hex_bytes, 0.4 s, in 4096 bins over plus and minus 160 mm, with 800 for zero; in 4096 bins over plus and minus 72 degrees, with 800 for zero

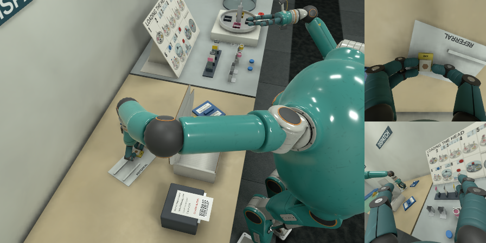R 321 687 1181, -98 7 -18, -13 44 89, 126, tips 0 -75 146, 12 74 147, -12 74 147. L -170 913 660, 0 100 1, -35 1 -94, 23, tips 0 20 130, 12 -20 131, -12 -20 131. Base. Camera 925, 0 75 66, 100 0 0

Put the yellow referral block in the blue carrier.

800800800800800800000800800800800800800800800800800800800800800800E668007C1800800842801800842801800800800
